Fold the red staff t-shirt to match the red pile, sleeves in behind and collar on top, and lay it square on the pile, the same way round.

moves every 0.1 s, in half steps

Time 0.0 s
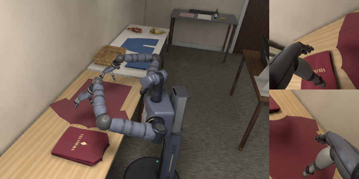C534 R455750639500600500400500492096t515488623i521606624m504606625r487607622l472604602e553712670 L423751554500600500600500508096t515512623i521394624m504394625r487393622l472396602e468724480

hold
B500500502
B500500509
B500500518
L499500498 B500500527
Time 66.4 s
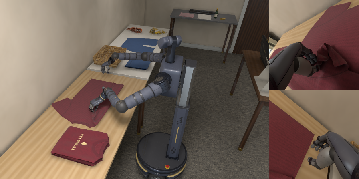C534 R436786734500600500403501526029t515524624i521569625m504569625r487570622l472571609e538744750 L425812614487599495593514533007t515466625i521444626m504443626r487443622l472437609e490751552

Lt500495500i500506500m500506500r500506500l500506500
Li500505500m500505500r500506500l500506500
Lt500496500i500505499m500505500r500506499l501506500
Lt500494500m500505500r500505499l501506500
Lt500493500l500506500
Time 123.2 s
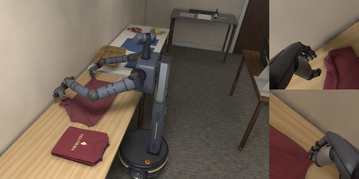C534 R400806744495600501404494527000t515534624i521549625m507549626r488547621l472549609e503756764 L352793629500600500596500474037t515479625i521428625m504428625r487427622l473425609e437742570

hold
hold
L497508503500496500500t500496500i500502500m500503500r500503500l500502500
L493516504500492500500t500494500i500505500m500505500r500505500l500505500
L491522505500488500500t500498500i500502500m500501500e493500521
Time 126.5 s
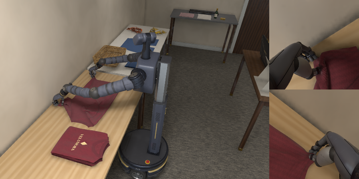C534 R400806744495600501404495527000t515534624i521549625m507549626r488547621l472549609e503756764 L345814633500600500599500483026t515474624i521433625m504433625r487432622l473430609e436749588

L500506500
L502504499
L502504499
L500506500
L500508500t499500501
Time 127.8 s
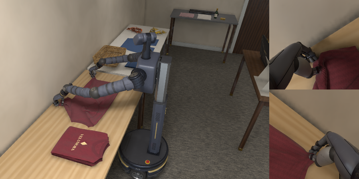C534 R400806744494600501404494527000t515534624i521549625m507549626r488547621l472549609e503756764 L345815633500600500599500483019t515471625i521437626m504437625r487436622l473434609e436749589

Lt501495500i500506500m500505500r500505500l500505500
Lt501500500i500506500m500505500r500505500l500505500
Li500506500m500505500r500505500l500505500
L499514498i500506500m500505500r500505500l500505500
Li500506500m500505500r500505500l500505500
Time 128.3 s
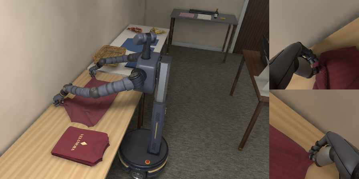C534 R400806744494600501404494527000t515534624i521549625m507549626r488547621l472549609e503756764 L345815633500600500599500483012t514471624i521445626m504444625r487444622l472442609e436749589

Li500507499m500505500r500505500l500505500
Li500507499m500505500r500506500l500505500
Lt501500500i500505499m500505500r500506500l500505500
Lm500505500r500505500l500505500
Lt502486497i499506498m500503498l500504500
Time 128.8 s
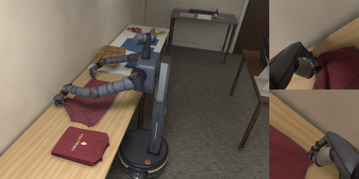C534 R400806744494600501404494527000t515534624i521549625m507549626r488547621l472549609e503756764 L345815633500600500599500483004t514471624i521453625m504452626r487452622l472449609e436749589

Lt503473491i498512495m500505496
Lt505463484i498517491m501507495
Li499518491
L499512496m500508496
Li499520490
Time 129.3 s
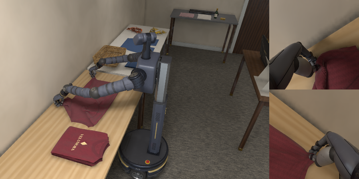C534 R400806744494600501404494527000t515534624i521549625m507549626r488547621l472549609e503756764 L345815633500600500599500483000t514465623i521452625m504452624r487453622l472451609e437749589

Lt505466484m500510495
L499514498
L499514498t505466484i498520490
Lm501509495
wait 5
L500512500
hold
hold
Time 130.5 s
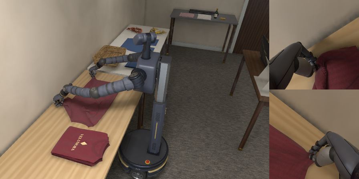C534 R400806744494600501404494527000t515534624i521549625m507549626r488547621l472549609e503756764 L345815633500600500599500483000t514465624i521452625m504453625r487453622l472451609e437749589

hold
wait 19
L498496499501502502500
L497488497501506504500
L495478495502508506500t505466484
L495468495502508506500
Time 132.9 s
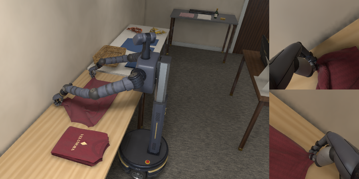C534 R400806744495600501404495527000t515534624i521549625m507549626r488547621l472549609e503756764 L344812632497600501598503478000t514465624i521452625m504453624r487453622l472451609e437749585

L495458497502508506500
L496456499502510506500
L494456500502512508500
L494456500502512508500
L494456502502510508500
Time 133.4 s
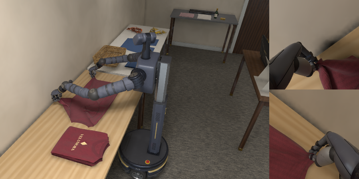C534 R400806744495600501404495527000t515534624i521549625m507549626r488547621l472549609e503756764 L342800632490599503594510469000t515465624i521451625m504453625r487453622l472451609e436746579

L494456502502510508500
L496460501504510507500
L496464499504508505500
L496470499502508506500
R500500500 L498474501502506506500
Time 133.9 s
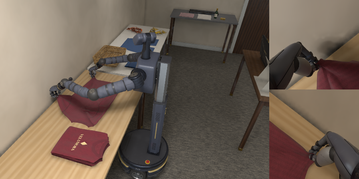C534 R400806744495600501404495527000t515534624i521549625m507549626r488547621l472549609e503756764 L341790633484599506591517461000t515465624i521451625m504453625r487453622l472451609e436743575

L498484501
L500494500500502500500
L500500500
hold
hold
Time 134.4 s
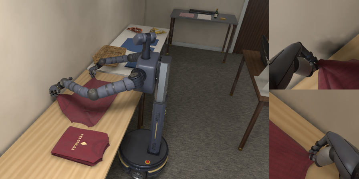C534 R400806744495600501404495527000t515534624i521549625m507549626r488547621l472549609e503756764 L340788633484598506590517460000t515464624i521451625m504453625r487453622l472451609e436743574

hold
R504496499 L508490498500498500500e501490487
R508492498501500502500 L514476496
R512490497503500503500 L521468494502496499500
R514490496504500505500 L526464495502496499500
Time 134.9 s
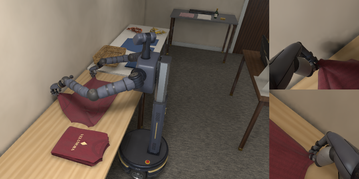C534 R401804744493600502404492526000t515534624i521549625m507549626r488547621l472549609e504756765 L344783632484598507591518463000t515464624i521451625m504453625r487453622l472451609e437741570

R514490496502500506500 L529464494500496500500
R515492496502500506500 L533464491500496500500
R517492495502500506500 L537466490501496502500
R517490495502500506500 L539470490501494502500
R515492496502500506500 L539474490502494501500
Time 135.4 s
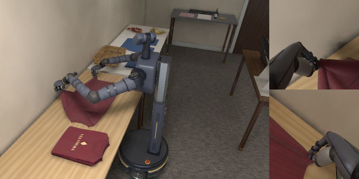C534 R406802742487599504405486526000t515535624i521549625m507549626r488547621l472549609e509756767 L354774629482598507592519467000t515464624i521451625m504453625r487453622l472451609e439739560

R515494496502500506500 L537478490502496501500
R514496496 L533482491501498502500
R510498497501500504500 L528488490501498502500
L517494495500498500500
R502500499
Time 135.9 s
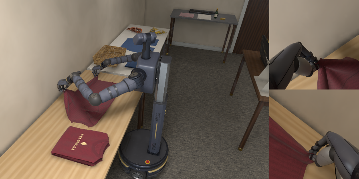C534 R408801742483598505405482526000t515535624i521549625m507549626r488547621l472549609e513757769 L361770627480598507593521470000t515464624i521451625m504453625r487453622l472451609e443739553

hold
hold
hold
hold
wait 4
R508498498501500502500 L517500495501500502500
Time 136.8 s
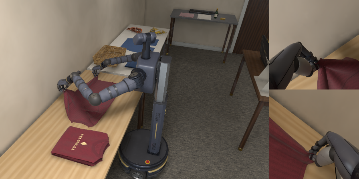C534 R408801742483598505405482526000t515535624i521549625m507549626r488547621l472549609e513757769 L361770627480598507593521470000t515464624i521451625m504453625r487453622l472451609e443738553

R515500496501500504500 L535500491501498504500e515498471
R520500497502500506500 L546500487e520500466
R521500494502500506500 L550502486501498504500e522500465
R521500494502500508500 L554506485501496504500
R521500494502500508500 L558510486501496504500m501509495
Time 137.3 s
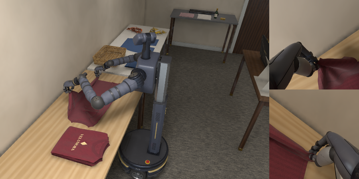C534 R413801741477597507406476526000t515535624i521549625m507549626r488547621l472549609e518757771 L374771624476597507593525472000t515464624i521451625m504453625r487453622l472451609e448739544

R523500494502500508500 L562510485502496506500
R525502493503500510500 L564512485502496506500
R525504493503500510500 L566518484502494506500
R524504496503500510500 L566526484502492506500
R522508496503500510500 L567534486502492506500
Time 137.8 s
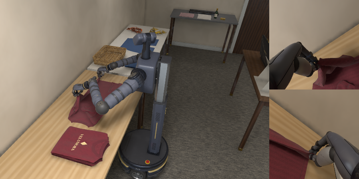C534 R420802739468594509409467525000t515535624i521549625m507549626r488547621l472549609e526758772 L392777620469595507592532478000t515464624i521451625m504453625r487453622l472451609e457742535

R521510494503500510500 L565540489502492508500
R521512494503500510500 L561544488502492508500m501510495
R521512494503500510500 L555546489502492508500e524516487
R521514494503500510500 L551548490500494506500
R519514495503500510500 L545548492500494506500t505466484
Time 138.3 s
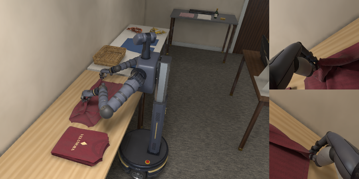C534 R425805738460591511412458524000t515535623i521549625m507549626r488547621l472549609e533760772 L408789617462592506591539485000t514464624i521451625m503454625r487453622l472451609e465747531

R519516495502500508500 L541552491502494506500
R517516495502500508500m498488493e517502502 L538550494502496506500
R515516496502500508500 L534550495500496506500
R514516498502500506500 L528546495499494504500
R512516499502500506500 L524542496501496504500
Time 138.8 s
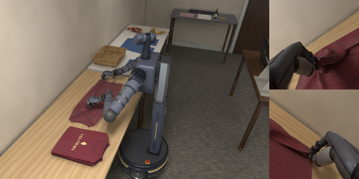C534 R429809737453588513416452523000t515535623i521549625m506549626r488547621l472549609e537762771 L417802615456590505589544490000t515464624i521451625m503454625r487453622l472451609e470755531

R510514497 L518536497501496504500
R506508498501500502500 L510522497
hold
R500500500 L500500500
hold
L502500499
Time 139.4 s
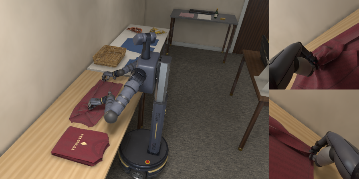C534 R430811737452587513416450523000t515535623i521549625m506549626r488547621l472549609e539763771 L419806615455589504589545491000t515464624i521451625m503454625r487453622l472451609e472758531

R502500499 L506502498
R504500499 L514504498
R504502499 L520506497
R506502500 L520506497e503498497
L520506497e501498498
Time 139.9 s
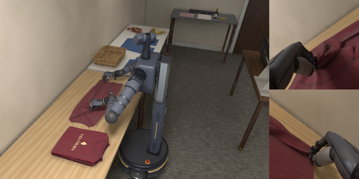C534 R431811736452587513416450523000t515535623i521549625m506549626r488547621l472549609e539763771 L423808614455589504589545491000t515464624i521451625m503454625r487453622l472451609e473758531

R504500499 L516506498
L510504499
hold
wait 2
R500498500t504532486i497480490m499489493r500501500l500501501 L500498500t504468485i497520490m502508495l500499500
R500494500t503519493i499492496m498498497r499509501l498507502 L500496500t503481492i499506497m501498498r499492501l499494501
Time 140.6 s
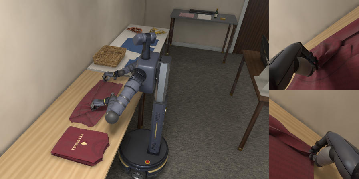C534 R432811736452587513416450523000t515535623i521549625m506549626r488547621l472549609e540763771 L425808614455589504589545491000t515464624i521451625m503454625r487453622l472451609e474758530

R502494499t501499499i500511500m498511500r499515501l499518501 L502496499t501502499i500490500m500485500r499482501l498481501
R504494499t500487501i500521500m499520499r499526502l500521500 L504498499t500515501i500480500m500477501r500479500l499479500
R504496499498500494500t500484501i499521499m500518499r500518500l501514499 L504498499499500496500t500519502i499481500m501482501r501487499l501485499
R506498498496500486500i499514500m500513499r501510499l501507499 L506498498499500490500i499485499m501487500r501492499l501493499
R510502497495500481500t500495501i499504500m500505500l501504499 L512502497498500484500t500505500i499495500m501495500r500495499l501496499
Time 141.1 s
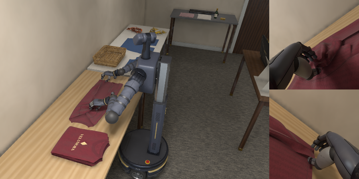C534 R433810736456589512414455524033t515523624i521571625m504570625r487572622l472570610e539761772 L426808614458591504590542491033t515478625i521429625m504431625r487432622l472429610e473758530

R515504496494500477500t500499500 L518504497497500482500i500499500l501497500
R519502495493500475500t500501500 L518502497499500480500t500499500r500498500l501498500
R517500495493500475500 L518502497499500480500
R517502493493500475500l500501500 L516502498499500480500
R517502493493500475500 L514500498497500480500
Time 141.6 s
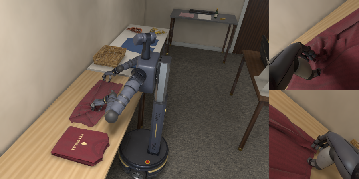C534 R438811734478597506406477526034t515522624i521571625m504572625r488572622l472573609e536757774 L431809613476597502597524491035t515478625i521428625m504429625r487428622l472426609e472755529

R517500495493500475500 L514498498497500480500
R517496495493500475500 L514498496499500480500
R519490495495500483500 L513492494499504482500
R519482495497500490500 L513482494498508486500
R521474494498500492500 L514470496498510486500
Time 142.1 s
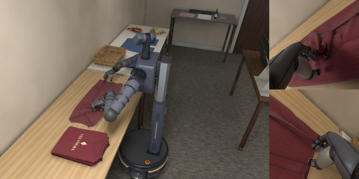C534 R444809733497600502404496526034t515522624i521571625m504572625r488572622l472574609e534753776 L436807612493600501599507488035t515478625i521428625m504429625r487428622l472426609e471751527

R521466494498500494500 L508462500499510488500
R521460494499500496500 L500458500498508492500
R523456494 L494454500499508498500
R523450494 L485450500500508500500e492468494
R525444493 L478446504500510500500e487468497
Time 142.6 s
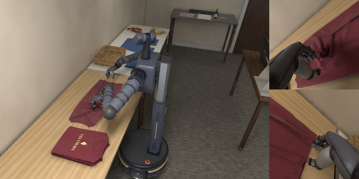C534 R451798731500600501404499527034t515522624i521571625m504572625r488572622l472574609e536747778 L435795612499600500598501479035t515478625i521428625m504429625r487428622l472426609e470743525

R525438491e508462514 L469440506500510500500
R525440493e507464511 L466440505500508500500
R515462496 L478462502
L492488500
hold
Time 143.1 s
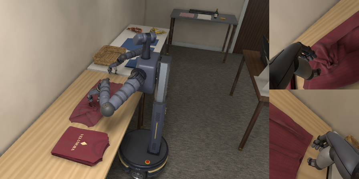C534 R456786730500600501404499526034t515522624i521571625m504572625r488572622l472574609e538741780 L429783613499600500596501474035t515478625i521428625m504429625r487428622l472426609e467738525

hold
L492502502499492498500t500495500i500505500m500504500r500504500l500504500
L485502504499484498500t500487500i500512500m500512500r500512500l500512500
L479502508501480496500t500487500i500513500m500512500r500512500
L478504510501476496500t500496499i500503499m500501499r500507500l500506500
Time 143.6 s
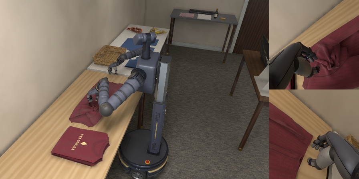C534 R456786730500600501404500526034t515522624i521571625m504572625r488572622l472574609e537741780 L426784613502600500599498484015t515468625i521438626m504438626r487438622l472436609e464740529

L476508511501472496500t501486495i500508497m500504498r500505500l500504500
L474510511501470496500t500497499i500502500m500501500
L473514514500470494500t501487496i500509498m500506499r500502500
L473518516500468494500t502481492i499512496m500507498
L476522517500466494500t503476488i499514494m500508497
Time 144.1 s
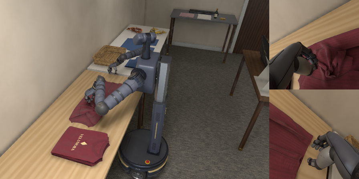C534 R455786730500600501404500526034t515522624i521571625m504572625r488572622l472574609e537741780 L419787617507600502599493512000t515455621i521446624m504443624r487442622l472440609e455747539

L476526517500466494500t500510503i500496501m500497501
L478528516500466494500t501509503i501498501m500496502
L479530516500468494500t500510504i501497501m500497502
L480532518501470496500t500499500i500501500m500501500
L482534517501470496500t501490497i499505498m500503499e486518541
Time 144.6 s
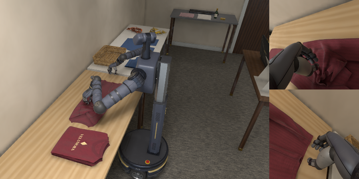C534 R455786730500600501404500526034t515522624i521571625m504572625r488572622l472574609e537741780 L413795622512599506590487542005t515462623i521443625m504442625r487442622l472440609e450755552

L484544517501472496500t502487496i499507498m500504499e489518536
L486552516501474496500t501492497i500504498m500502499
L492556515501478498500t500509503i501496501m500497501
L493548514502482499500t499509503i500498501m500497501
L498530509502490499500
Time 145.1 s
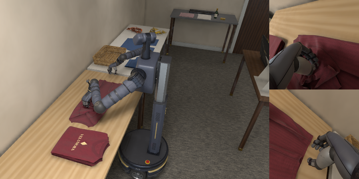C534 R455786730500600501404500526034t515522624i521571625m504572625r488572622l472574609e537741780 L410808626513599510578483561000t515459623i521444624m504444624r487442622l472440609e449761561

Lt500503501m500500501
L500500500
hold
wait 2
L508498508
L517500516
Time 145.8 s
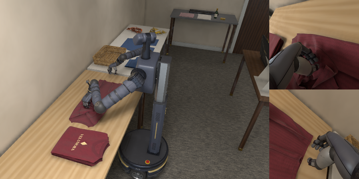C534 R455786730500600501404500526034t515522624i521571625m504572625r488572622l472574609e537741780 L411810628513599511576483563006t515464624i521443625m504443625r487442622l472440609e449762562

L525500522
L528500528
L529500531
L532500533
L533502537e496508530
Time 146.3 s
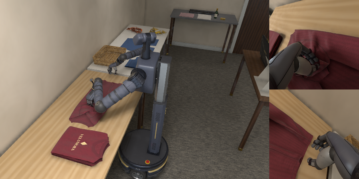C534 R455786730500600501404500526034t515522624i521571625m504572625r488572622l472574609e537741780 L418810635513599511576483563006t515464624i521443625m504443625r487442622l472440609e449766568

L535502538e490498532
L536502540e482488532
L536504542e476482535
L534500541e479480537
L531492537e481478536
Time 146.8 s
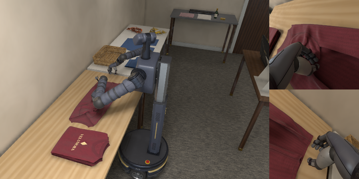C534 R455786730500600501404500526034t515522624i521571625m504572625r488572622l472574609e537741780 L428811647513599511576483563006t515464624i521443625m504443625r487442622l472440609e444763577

L530476535e476470535
L529462531e473458536
L526454528e472452535
L523452525498504501500e474450534
L523452523495508505500e473438538
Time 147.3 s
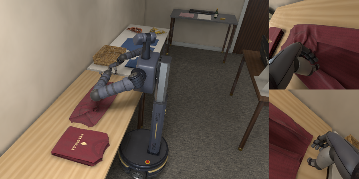C534 R455786730500600501404500526034t515522624i521571625m504572625r488572622l472574609e537741780 L435800655512599510577484562006t515464624i521443625m504443625r487442622l472440609e437751587

L522456521494512508500e476432540
L520458520494512510500e480430541
L517458516494512510500e486434539
L516460512494510508500e490442534
L515464510493510506500e494448531
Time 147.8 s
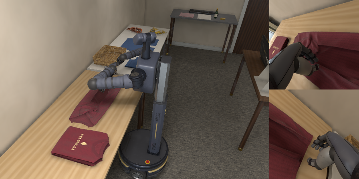C534 R455786730500600501404500526034t515522624i521571625m504572625r488572622l472574609e537741780 L440789660504600503584495554006t515464624i521443625m504443625r487442622l472440609e432733598

L510468508493510506500e497454528
L508472506495508505500e496458518
L505484503
hold
L500500500500500500500
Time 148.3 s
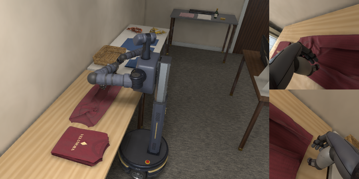C534 R456786730500600501404500527034t515522624i521571625m504572625r488572622l472574609e537741780 L442783661500600500587500549006t515464624i521443625m504443625r487442622l472440609e432725602

hold
hold
B500500505
B500500514
B500500525
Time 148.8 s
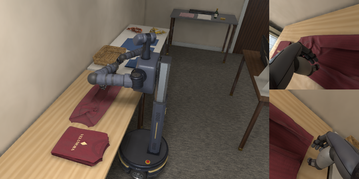C534 R454786728500600501403500525034t515522624i521571625m504572625r488572622l472574609e535741780 L442783660500600500586500551006t515464624i521443625m504443625r487442622l472440609e432725600

L499500496 B500500534
B500500542
R499500498 B500500550
R499500498 B500500558
B500500564
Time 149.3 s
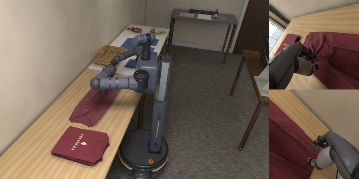C534 R440786711500600500400500508034t515522624i521571625m504572625r488572622l472574609e511742776 L440783642500600500576500565006t515464624i521443625m504443625r487442622l472440609e441725581

B500500569
R499498498500498500500 B500500573
R499498498 L501500498 B500500576
B500500578
B500500579
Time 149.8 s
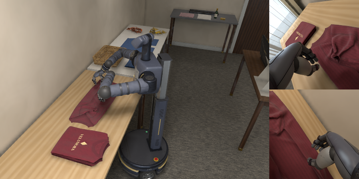C534 R426786683500600500402500481034t515522624i521571625m504572625r488572622l472574609e474742762 L444783615500600500557500582006t515464624i521443625m504443625r487442622l472440609e462725555

B500500578
B500500576
B500500573
B500500568
B500500563
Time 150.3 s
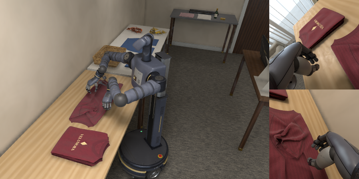C534 R419786643500600500413500451034t515522624i521571625m504572625r488572622l472574609e443742737 L457783585500600500528500596006t515464624i521443625m504443625r487442622l472440609e491725535

B500500556
B500500549
R501500502 B500500540
L499498502 B500500531
B500500522
